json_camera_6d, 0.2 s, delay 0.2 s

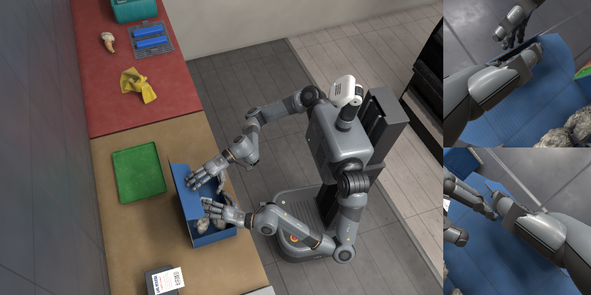R -72 147 1487, -53 65 55, -62 16 -77, 47, tips 94 76 65, 32 136 104, 6 142 111, -20 128 111. L -23 277 1479, -68 26 68, 70 51 51, 49, tips 94 -76 65, 33 -140 100, 6 -142 111, -20 -125 113. Base. Camera 2343, -2 -56 -83
{"right": {"position": [-0.072, 0.147, 1.487], "rotation": [0.586, 0.745, -0.317, -0.617, 0.157, -0.771], "gripper": 0.047, "thumb": [0.094, 0.076, 0.065], "index": [0.032, 0.136, 0.104], "middle": [0.006, 0.142, 0.111], "ring": [-0.020, 0.128, 0.111]}, "left": {"position": [-0.023, 0.277, 1.479], "rotation": [0.213, -0.820, 0.532, 0.697, 0.509, 0.505], "gripper": 0.049, "thumb": [0.094, -0.076, 0.065], "index": [0.033, -0.140, 0.100], "middle": [0.006, -0.142, 0.111], "ring": [-0.020, -0.125, 0.113]}, "base": [0.000, 0.000, 0.000]}

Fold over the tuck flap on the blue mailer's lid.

{"right": {"position": [-0.055, 0.135, 1.488], "rotation": [0.620, 0.722, -0.307, -0.722, 0.372, -0.583], "gripper": 0.049, "thumb": [0.093, 0.075, 0.066], "index": [0.034, 0.141, 0.099], "middle": [0.006, 0.140, 0.113], "ring": [-0.019, 0.118, 0.116]}, "left": {"position": [0.001, 0.356, 1.428], "rotation": [0.259, -0.828, 0.497, 0.754, 0.495, 0.431], "gripper": 0.049, "thumb": [0.094, -0.076, 0.065], "index": [0.033, -0.140, 0.100], "middle": [0.006, -0.142, 0.111], "ring": [-0.020, -0.125, 0.113]}, "base": [0.000, 0.000, 0.000]}
